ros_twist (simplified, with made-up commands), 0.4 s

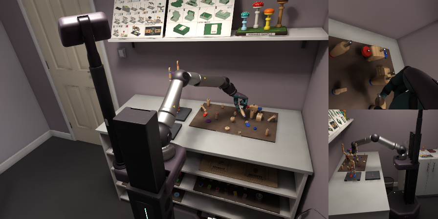R 670 -313 91, -27 -19 -94, 61 -79 -1, 6, tips 16 32 124, 15 62 125, 7 45 63, -10 43 56, -22 41 51. Base. Camera -644 -399 859, 77 39 -50, 39 -91 -10

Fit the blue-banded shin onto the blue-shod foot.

twist: {linear: {x: -0.027, y: -0.040, z: 0.036}, angular: {x: 0.42, y: -0.54, z: 0.06}}
gripper: {position: 0.000}
thumb: {thumb_x: 0.000, thumb_y: 0.000, thumb_z: 0.000}
index: {index_x: 0.000, index_y: 0.000, index_z: 0.000}
middle: {middle_x: 0.000, middle_y: 0.000, middle_z: 0.000}
ring: {ring_x: 0.000, ring_y: 0.000, ring_z: 0.000}
little: {little_x: 0.000, little_y: 0.000, little_z: 0.000}
cmd_vel: {linear: {x: 0.000, y: 0.000}, angular: {z: 0.000}}
